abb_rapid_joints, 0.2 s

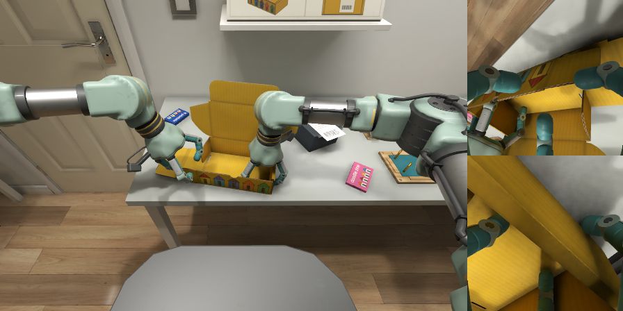R joints 87 25 -97 97 115 -95 -85, 497 -81 17, 1 4 -100, -100 -10 -1, 79, tips 0 -48 147, 41 25 147, -40 24 147. L joints 98 43 -104 110 121 -70 -22, 467 119 85, 2 -38 -93, 24 90 -36, 53, tips 0 38 134, 28 -17 133, -28 -17 134. Torso joints 275. Base. Head 0 47. Camera 100 0 530, 68 0 -73, 0 -100 0
T_ROB_R: MoveAbsJ [86.6,24.8,-97.3,96.6,114.9,-95.1,-84.7], vmax, fine, tool0;
T_ROB_R: g_MoveTo 79.2;
T_ROB_R: Set_thumb [0.0,-48.1,147.1];
T_ROB_R: Set_index [40.8,24.8,146.8];
T_ROB_R: Set_middle [-40.2,24.4,147.0];
T_ROB_L: MoveAbsJ [98.0,43.2,-104.3,110.3,120.8,-69.7,-21.9], vmax, fine, tool0;
T_ROB_L: g_MoveTo 53.0;
T_ROB_L: Set_thumb [0.0,38.3,134.2];
T_ROB_L: Set_index [28.2,-16.5,133.4];
T_ROB_L: Set_middle [-27.9,-16.5,133.5];
Set_torso [274.9];
Set_base [0.0,0.0,0.0];
Set_head [0.0,47.1];

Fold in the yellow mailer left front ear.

T_ROB_R: MoveAbsJ [84.2,25.1,-97.2,96.0,112.9,-93.6,-86.4], vmax, fine, tool0;
T_ROB_R: g_MoveTo 79.7;
T_ROB_R: Set_thumb [0.0,-46.1,147.0];
T_ROB_R: Set_index [39.8,15.8,147.8];
T_ROB_R: Set_middle [-46.3,25.6,147.8];
T_ROB_L: MoveAbsJ [96.6,49.7,-104.9,104.5,126.0,-72.7,-26.3], vmax, fine, tool0;
T_ROB_L: g_MoveTo 50.1;
T_ROB_L: Set_thumb [0.0,33.8,133.5];
T_ROB_L: Set_index [28.5,-16.2,134.0];
T_ROB_L: Set_middle [-28.0,-16.7,133.6];
Set_base [-0.1,0.0,0.0];
Set_head [-0.1,47.1];
